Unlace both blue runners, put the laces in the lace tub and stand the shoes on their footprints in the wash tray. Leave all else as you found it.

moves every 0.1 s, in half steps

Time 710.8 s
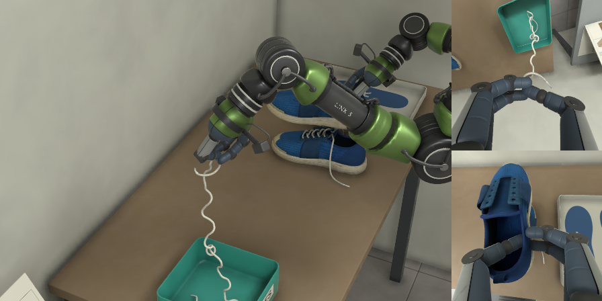C537 R576760656439576523536501593001t500491629i512507630m488510631e688709612 L494715524476594525425499433000t500502628i512499629m488496631e595707523

R557500582501530502500 L502652499499490474500
R534502546 L502652499500490476500
L502652499500492476500
L504652498500492476500
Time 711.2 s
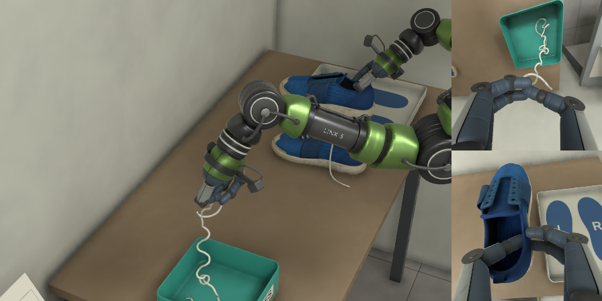C537 R583760667442576530547501588001t500491629i512507630m488510631e688709608 L494740524488596524430509430000t500502628i512499629m488496631e596707523

R503498501 L504648500500492480500
L504642500500494485500
L504636500500496489500
L504630498
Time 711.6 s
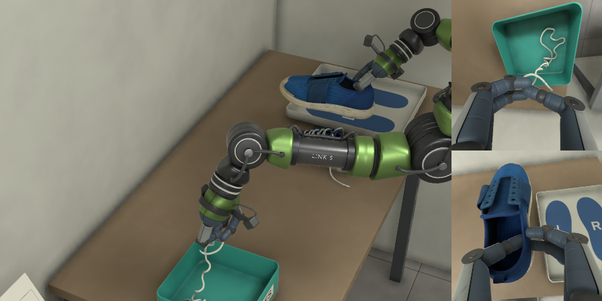C537 R583760667442576531547501588001t500491629i512507630m488510631e688709608 L494764524498597524433516427000t500502628i512499629m488496631e594706523

L504626498
L504624498500498500500
L502622499
L503616501
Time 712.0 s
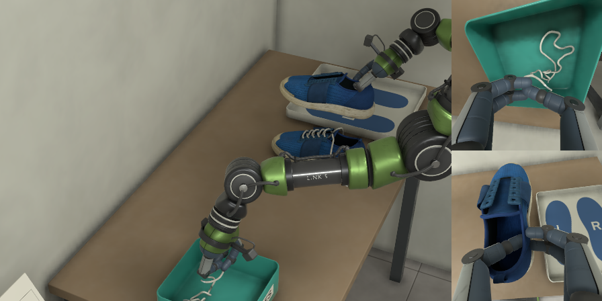C537 R583760667442576531547501588001t500491629i512507630m488510631e688709608 L494782524499597524434518427000t500502628i512499629m488496631e590705523

L504584500
hold
hold
hold
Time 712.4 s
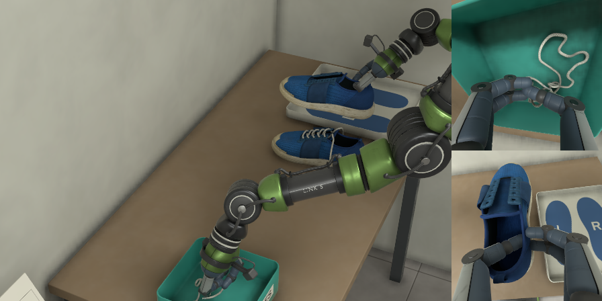C537 R583760667442576531547501588001t500491629i512507630m488510631e688709608 L494795524499597524434518427000t500502628i512499629m488496631e586703523

hold
hold
hold
hold
L499498498
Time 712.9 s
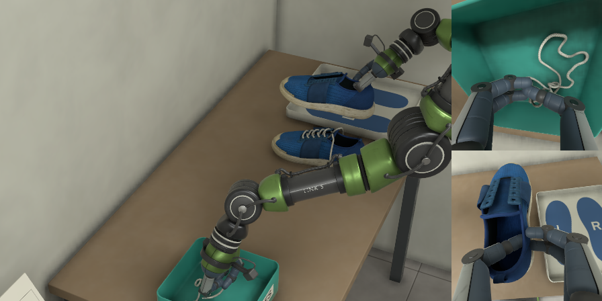C537 R583760667442576531547501588001t500491629i512507630m488510631e688709608 L494795524499597524434517427000t500502628i512499629m488496631e586703523

hold
hold
hold
hold
R528500538 Lt500489493i500507497m500511494
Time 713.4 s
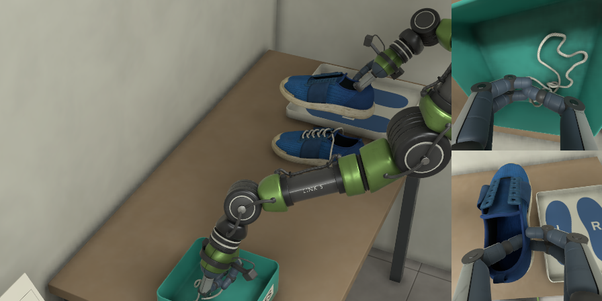C537 R583760667442576531547501588001t500491629i512507630m488510631e688709608 L494795524498597524434517427000t500502628i512499629m488496631e586703523

R553502575500500500500 Lt500508508i500492507m500494506
R574504607 Lt500529515i500469515m500471514
R582506619 Lt500538516i500466514m500461515
R582512619502500499500 Lt500534510i500469509m500465510
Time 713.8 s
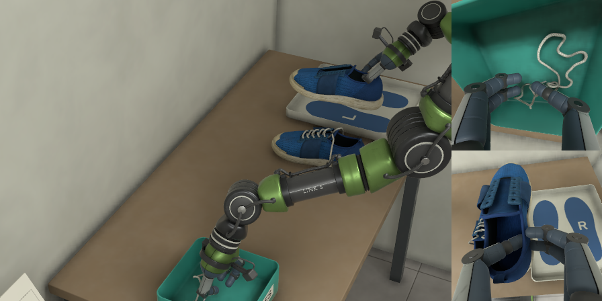C537 R591761678442576530547501588001t500491629i512507630m488510631e683710609 L494795524498597524434517427015t500516638i512484640m488483641e586703523

R577522612 Lt500522504i500479504
R565548591501502497500
R551576569
R534598546
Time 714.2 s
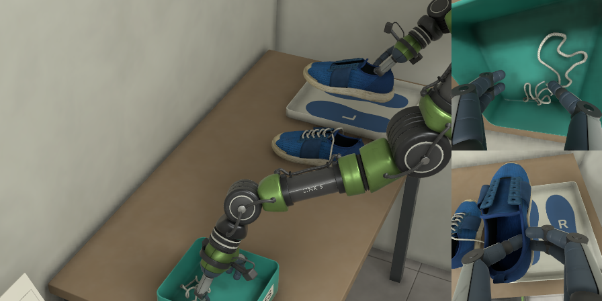C537 R603768696443576531547500588001t500491629i512507630m488510631e676711616 L494795524498597524434517427071t500545645i512457647m488456647e586703523

R523608531
R515606518
R510596508
R505578502 L502494499504500494500
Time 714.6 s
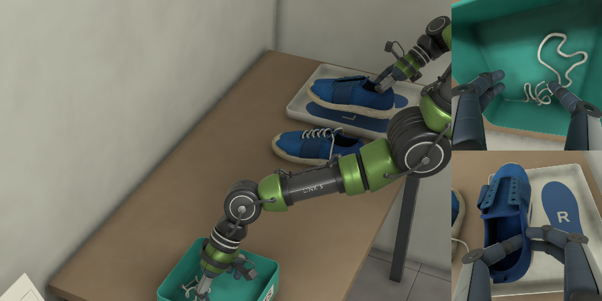C537 R605783700443576531548500588001t500491629i512507630m488510631e673711623 L494795524498597524434517427072t500545645i512456647m488456647e586703523

R504560498t500516488m500485490 L503488501507502490500
R502538499 L503484501509502487500
L505484502511502486500
L504482500510502484500
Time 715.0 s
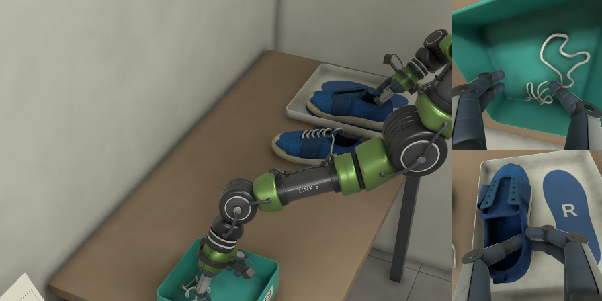C537 R606793701443576531548500588001t500491629i512507630m488510630e672711626 L494793525504596528435524428072t500545645i512456647m488456647e583702522

L504482500510502484500
L505482502510502484500
L505482502510502484500
L503480503510502484500
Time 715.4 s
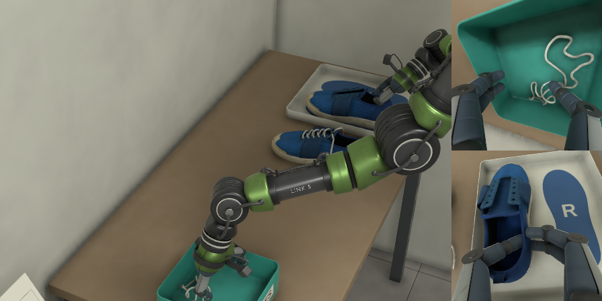C537 R606793701444576531548500588001t500491629i512507630m488510630e672711626 L495791525513593534437534430072t500545645i512456647m488456647e579700521

L503480503511502486500
L503482503511500486500
L505482502510500484500
L505482502510502484500
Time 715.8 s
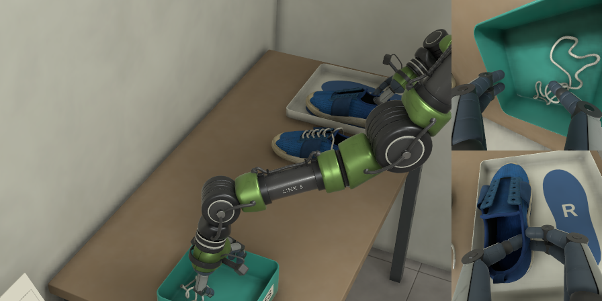C537 R606793701444577531548500588001t500491629i512507630m488510630e672711626 L496788526521590539440543433072t500545645i512456647m488456647e575698520

L505482502509502485500
L503486503507502490500
hold
hold
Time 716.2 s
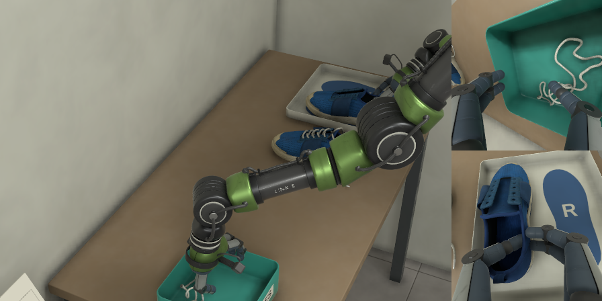C537 R606793701444577531548500588001t500491629i512507630m488510630e672711626 L496786526527587542442550435072t500545645i512456647m488456647e571695519

L503496501
hold
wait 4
L504496500
hold
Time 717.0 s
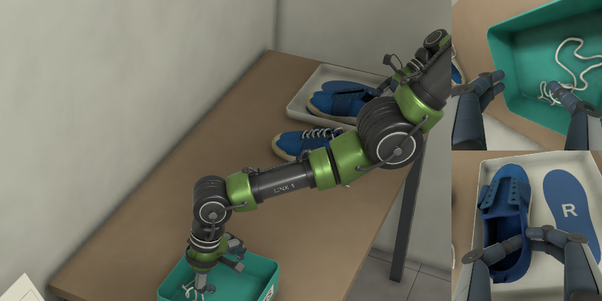C537 R606793701444577531548500588001t500491629i512507630m488510630e672711626 L496786526527586542442550435072t500545645i512456647m488456647e571695519

hold
hold
hold
R502500499t500509495i500494497m500492496 L503458501t500492490i500508489m500508489
Rt500501500i500499500m500499500 L503416501t500488484i500512484m500512484
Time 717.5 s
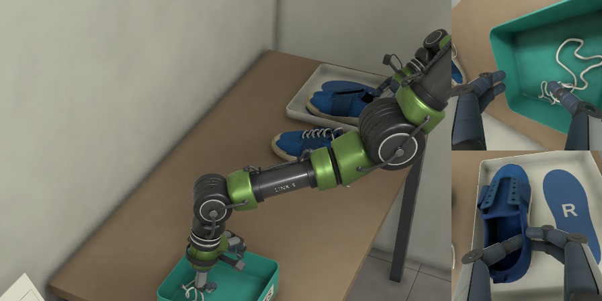C537 R606793701444577531548500588001t500490629i512507630m488510631e672711626 L496783526527586542442550435062t500541641i512461642m488461642e572696519

Rt500498500i500502500m500501500 L503384503t500488485i500511485m500511485
Rt500497500i500503500m500503500 L507378510t500490491i500510492m500510492
Rt500496499i500504500m500504500 L513390525499504498500t500499500i500500499m500500499
R504496498t500492499i500510500m500509500 L520408544499508498500t500491496i500507497m500507497
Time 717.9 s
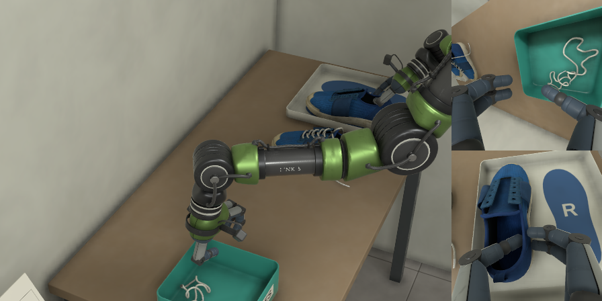C537 R606793700443576531548500588008t500487629i512510630m488514631e672711626 L497765528527587542441549436043t500531631i512471631m488471631e578699520

R508478494t500492500i500509500m500507500 L529432568497512499500t500498499i500502499m500502499
R517454488t500494500i500508500m500504500 L536454589496514500500t500490495i500508497m500508497
R521430484 L543472606494518501500t500500501i500501501m500501501
R521414478499498498500 L548482617494518501500t500495499i500503500m500503500
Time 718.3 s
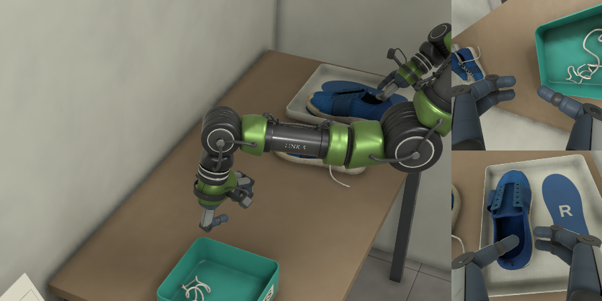C537 R608786699443576531548500588022t500480629i512519630m488519631e674711622 L502757542530588537436547439031t500524628i512476630m488476630e583702525

R512408468498498496500 L552488621494520501500t500502502i500499501m500499501
R500408456498496495500 L551490624494520501500i500499501
R484416439496496491500 L551492624494520501500
R469426426492494488500 L550492625494520501500t500502501
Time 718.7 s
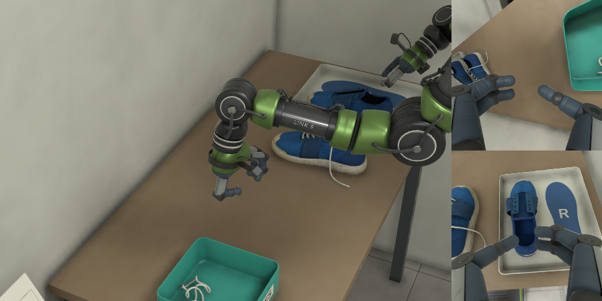C537 R608773693445579529547499588022t500480629i512519630m488519631e677711613 L509756559533589531430545444033t500525629i512475630m488475630e587703532

R453444409492494486500 L550492625494520501500
R441460399492492486500 L549492618494518501500
R437478388492492486500 L537494587496514500500
R433488385493494490500
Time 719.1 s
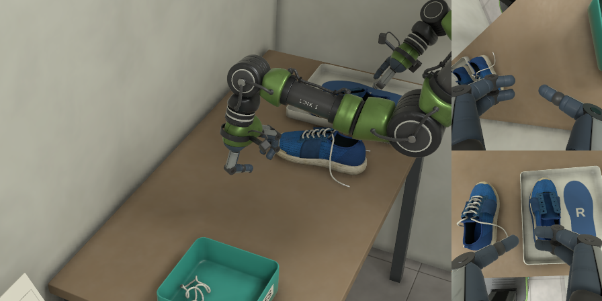C537 R598766676452585523543499590022t500480629i512519630m488519631e682710609 L517755579535591523424542450034t500526630i512475631m488475630e589703538

R432502384495496494500
R432512384 L503498503
R433522381497498499500
R436526388
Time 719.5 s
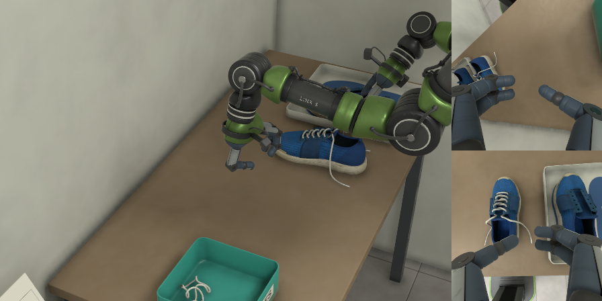C537 R587768657455586522542499591022t500480629i512519630m488519631e689709609 L518755580536591523424542451034t500526630i512475631m488475630e589703539

R454522418
hold
hold
hold
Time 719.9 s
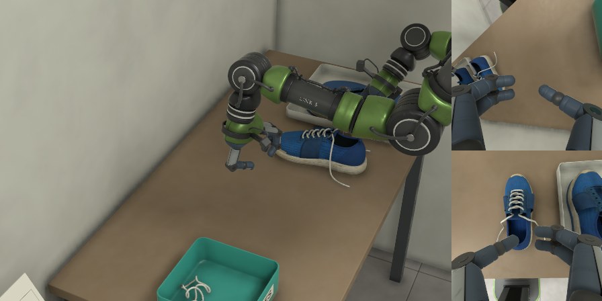C537 R583770649454586521542500591022t500480629i512519630m488519631e691709612 L518755580536591523424543451034t500526630i512475631m488475630e589703539

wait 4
L502500499
hold
hold
hold
R502534499504504509500
R504568500507506516500
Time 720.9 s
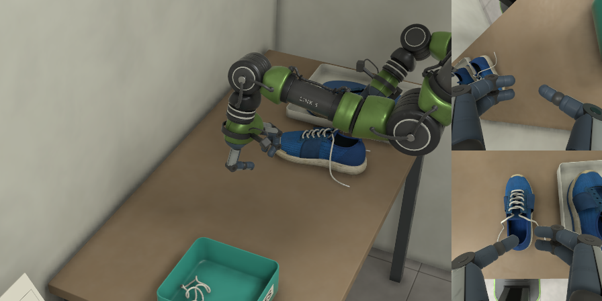C537 R583770649454586521542500591022t500480629i512519630m488519631e691709612 L518755580536591523424543451034t500526630i512475631m488475630e589703539

R503592503512506521500
R499592507513504523500
R493580510512502521500
R488568512509502516500
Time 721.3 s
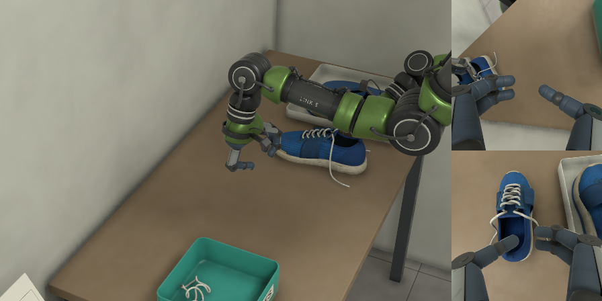C537 R582785650444578527544500590022t500480629i512519630m488519631e691709612 L518755580536591523424542451034t500526630i512475631m488475630e589703539

R487556515506502513500
R486546513504500509500
R491530509502500505500
hold
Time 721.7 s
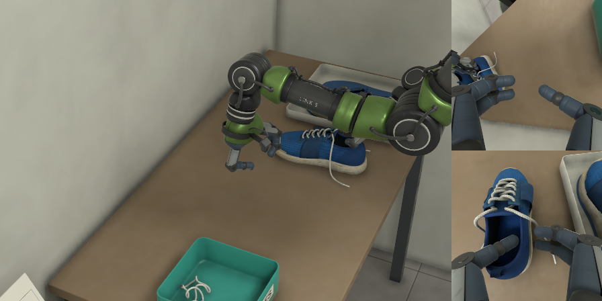C537 R579793652440574530545500590022t500480629i512519630m488519631e686710614 L517755580536591523424543451034t500526630i512475631m488475630e589703539

hold
hold
hold
hold
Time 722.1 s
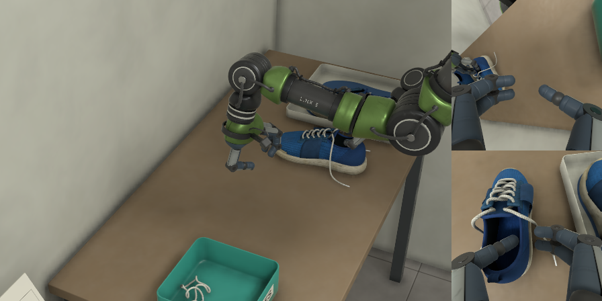C537 R579794653440574530545500589022t500480629i512519630m488519631e686710614 L518755580536591523424543451034t500526630i512475631m488475630e589703539

Rt500505500i500495500m500495500
hold
Rm500495500
Rt500505500i500495500m500495500
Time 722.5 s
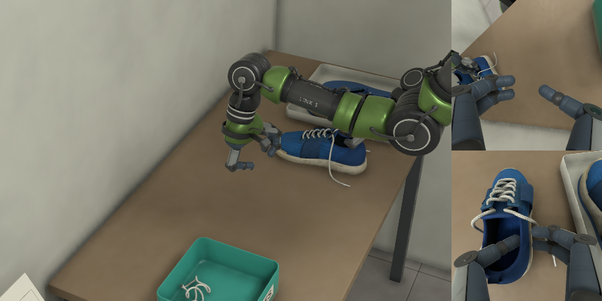C537 R579794653440574530545500589013t500484629i512515630m488514631e686710614 L517755580536591523424543451034t500526630i512475631m488475630e589703539

Rt500505500i500495500m500495500
Ri500495500m500495500
Rt500499500i500495500m500495500
Rt500499500i500495500m500495500
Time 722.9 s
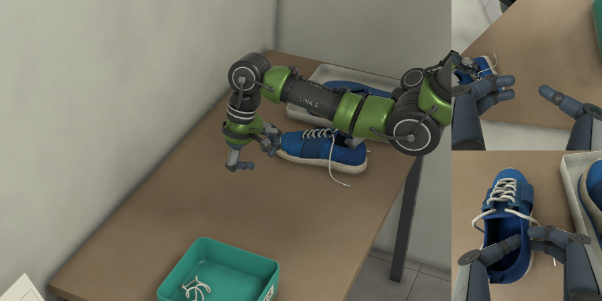C537 R579794652440574530545500589006t500486630i512509630m488509631e686710614 L518755580536591523424543451034t500526630i512475631m488475630e589703539

Ri500495500m500500499
Rt500503498i500499499m500498498
R502500499t500510494i500495496m500494496
Rt500516490i500492494m500489494
Rt500515490i500492494m500488493
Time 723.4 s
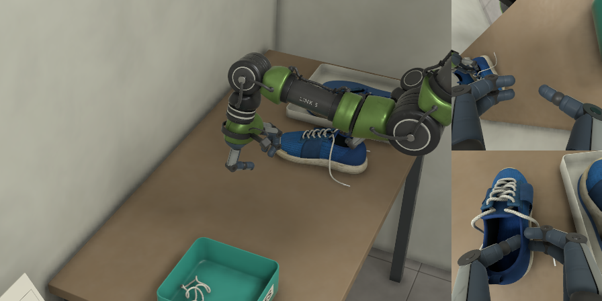C537 R579794653440574530545500589001t500488628i512505629m488509630e686710614 L518755580536590523424543451034t500526630i512475631m488475630e589703539

Rt500511494i500494497m500490495
Rt500510494
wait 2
Rt500511493i500494496m500489494
Rt500512491i500493495m500488493
Rt500511493i500494496m500490494
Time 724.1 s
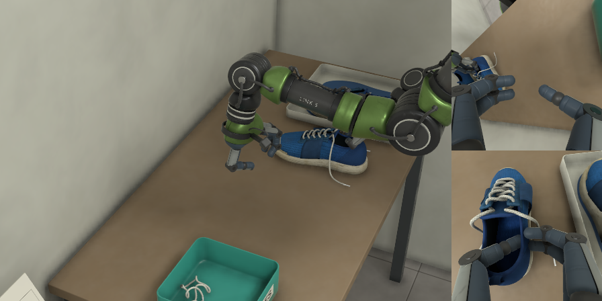C537 R579794653440574530545500589001t500488628i512505629m488508630e686710614 L518755580536590523424543451034t500526630i512475631m488475630e589703539

R501492497500498500500t500512492i500493495m500488494
R499476492500494500500t500514491i500491495m500487493
R494466481501484502500t500513491i500492495m500488493
R484466465501472502500t500512493i500493496m500489494
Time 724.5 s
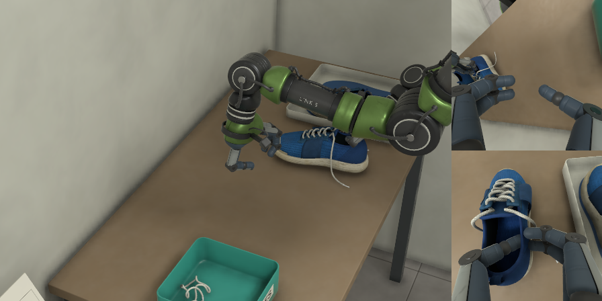C537 R579792652439574528542500591001t500488628i512505629m488508630e687710614 L517755580536591523424543451034t500526630i512475631m488475630e589703539

R480474452501460502500t500510494i500494497m500490495
R474484442501454502500t500512493i500493496m500489494
R470490439500450500500t500513491i500492494m500488493
R467496436500450500500t500515489i500491493m500487492
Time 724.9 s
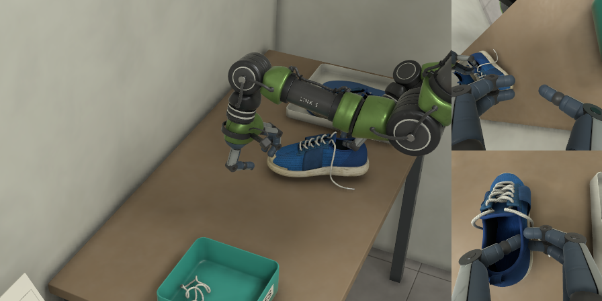C537 R574789642434574512517499599001t500488629i512504629m488508630e684710616 L518755580536591523424543451034t500526630i512475631m488475630e589703539

R464496435498448501500
R463498433498448501500t500516489i500490493m500486492
R461498432498448501500 L516508510
R458498431500448500500 L539524533502500499500
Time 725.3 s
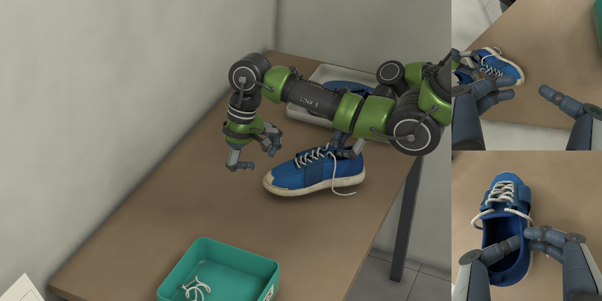C537 R567789631433574493488499599001t500488629i512504629m488508631e676711620 L518756581536590523424543451034t500526630i512475631m488475630e589703539

R458496431500448500500 L562542555501500497500
R457496429500448500500 L575550569503500497500
R460502435498454501500 L580556576503500497500
R465514446498462501500 L583556577503500497500
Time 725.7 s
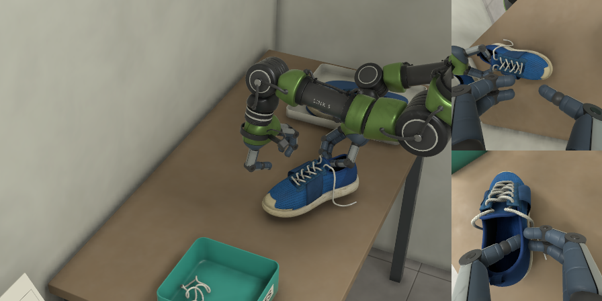C537 R561789621437574477464499593001t500488629i512504629m488508631e664710624 L528763590537590524425544451034t500526630i512475631m488475630e595705540

R476528461498472501500 L581556578503500497500
R483542472500480500500 L582556575503500497500
R493540484 L570546563503500497500
L546528539
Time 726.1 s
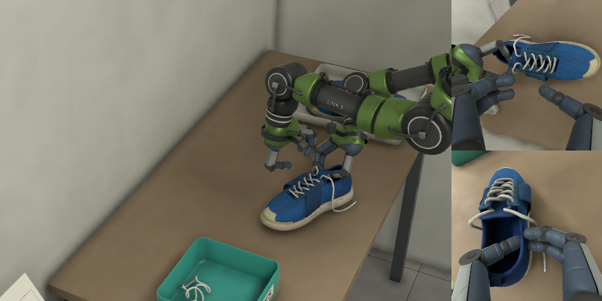C537 R557794615440574468452499588000t500489628i512504628m488507630e654709627 L542772603539589525426546452034t500526630i512475631m488475630e599706543

R503516497 L522512519
R503516497
Ri500491496
hold
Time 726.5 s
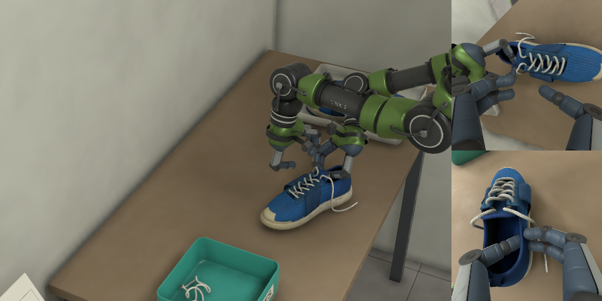C537 R557794615440574468452498588000t500489628i512504627m488508630e653708627 L543773605539588525426547452034t500526630i512475631m488475630e599705544

hold
hold
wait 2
L499500498
hold
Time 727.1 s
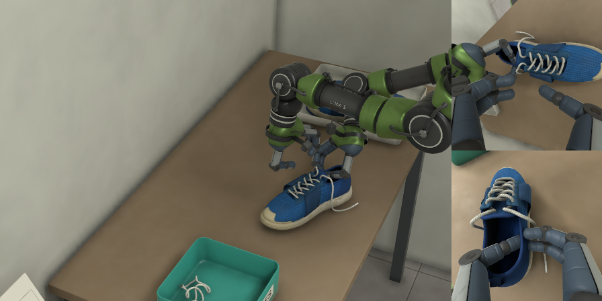C537 R557794615440574468452499588000t500489628i512504627m488508630e653708627 L543773605539588525426547452034t500526630i512475631m488475630e599706544

hold
hold
L508514494510494508500t500491500i500509500m500508501
L517530488521490517500t500488500i500512500m500511501
L525542482528486523500t500498499i500502499m500501500
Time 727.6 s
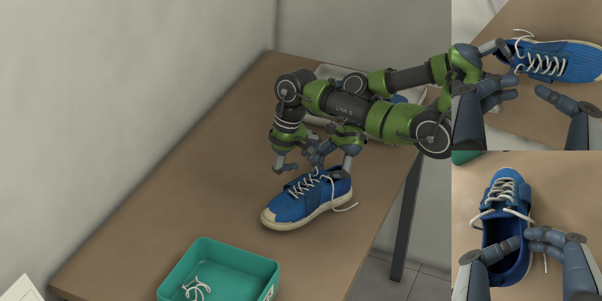C537 R557794615440574468452499588000t500489628i512504627m488508630e653708627 L544776604534589532425546452019t500518630i512483631m488482631e602707541

L526544484530486522500t500492496i500506497m500506497
L523542492523490518500t500498499i500501499m500502499
L519540503517492512500t500491496i500507498m500508497
L514540511t500488493i500510496m500510496
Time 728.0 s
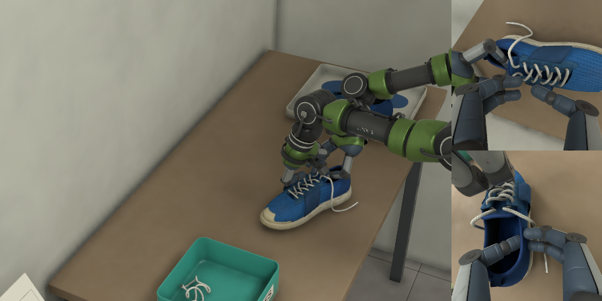C537 R557794615440574469452498588000t500489628i512504627m488508630e653708627 L547783603523587544423544454010t500513627i512486629m488486629e612710533

L513538514t500501501i500499501m500499501
L508526512t500497500i500503500m500503500
L505514506501500502500t500506506i500497504m500497504
Li500499502m500499502
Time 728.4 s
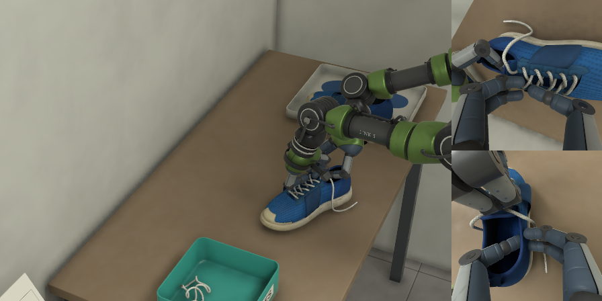C537 R557794615440574468452498588000t500489628i512504627m488508630e653708627 L548787605522586545423544453005t500511627i512488630m488488630e612710533

Lt500505504
Lt500505504
Lt500505504
Lt500506504
Lt500506504
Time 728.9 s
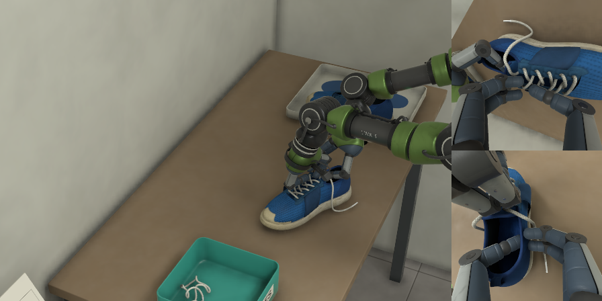C537 R557794615440574469452498588000t500489628i512504627m488508630e653708627 L549787605522586545423544454007t500512628i512487630m488487631e613710532

Lt500504504i500502500m500502500
Lt500498502i500505500m500505500
Lt500497502
L501506502t500497501i500505500m500505500
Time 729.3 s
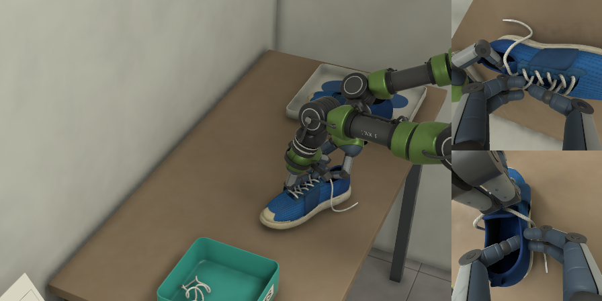C537 R557794615440574469452498588000t500489628i512504627m488508630e653708627 L548787604522586545423544453002t500510628i512491631m488490631e613710532

Lt500496501i500505500m500505500
Lt500496501i500505500m500505500
Lt500499501i500505500m500505500
Lt500502501i500506499m500505500
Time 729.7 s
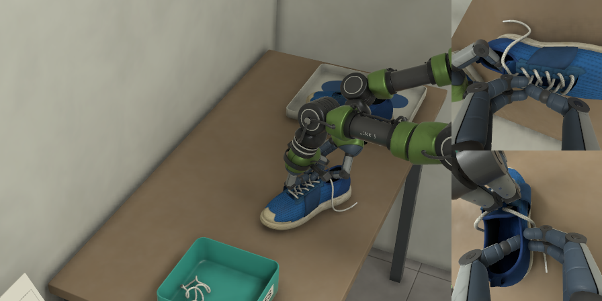C537 R557794615440574469452498588000t500489628i512504627m488508630e653708627 L548787604522586545423544453000t500507629i512495632m488496631e613710532

Lt500499500i500502498m500501499
Lt500492496i500506495m500505496
Lt500486491i500510492m500509493
Lt500484489i500513491m500511492
hold
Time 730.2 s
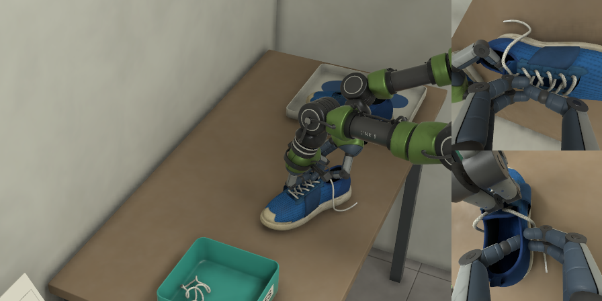C537 R557794615440574469452498588001t500489628i512504627m488508630e653708627 L548787605522586545423544454000t500504627i512495630m488500628e613710533

hold
hold
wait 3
L500498500
hold
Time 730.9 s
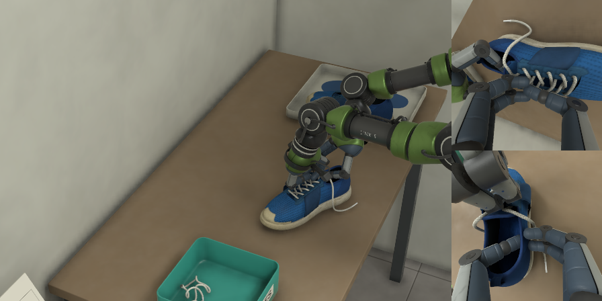C537 R557794615440574469452498588001t500489628i512504627m488508630e653708627 L549787605522586545423544454000t500504627i512495630m488500628e613710533

hold
Lm500509494
hold
L500500500
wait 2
L499498498
L498496496
L498494495
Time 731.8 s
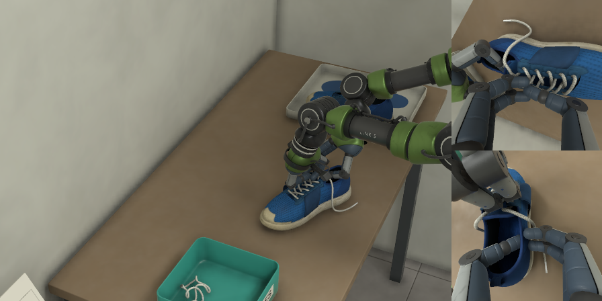C537 R557794615440574469452498588001t500489628i512504627m488508630e653708627 L548787605522586545423544454000t500504627i512495630m488500628e613710532

L498494495
L497492493
L498492490
L499490487
